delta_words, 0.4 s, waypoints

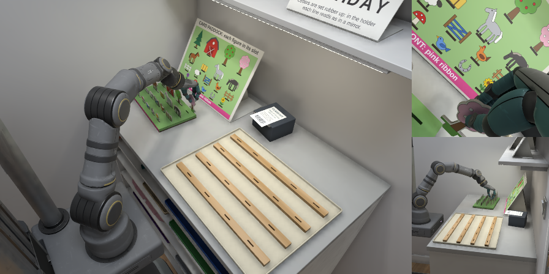R -64 669 935, 9 100 4, 83 -9 56, 0, tips 13 34 104, 18 45 105, 4 45 106. Base. Camera 769, -1 68 73, 100 1 0

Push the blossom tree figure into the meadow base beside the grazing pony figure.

R left 25 down 11 away 32 tipaway 0t502514495i499492496m500495497 B500499500
